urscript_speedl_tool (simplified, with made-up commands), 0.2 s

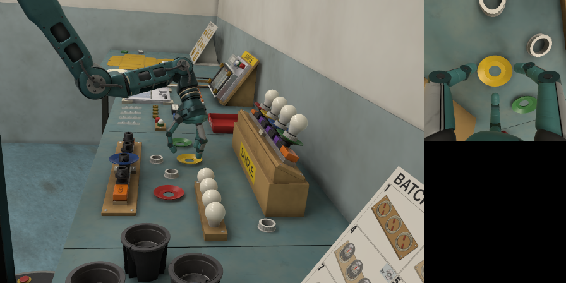R -36 477 1223, 0 100 -1, -60 0 80, 78, tips 0 -47 153, 41 24 152, -41 24 152. Base. Camera 1318, 2 34 94, 100 -7 0

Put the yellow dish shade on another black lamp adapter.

speedl(in_tool([-0.013, -0.002, 0.021, 0.00, 0.00, 0.00]), a=5)
rq_move(119)
set_thumb([0.000, 0.000, 0.000])
set_index([0.000, 0.000, 0.000])
set_middle([0.000, 0.000, 0.000])
set_base([0.000, 0.000, 0.00])
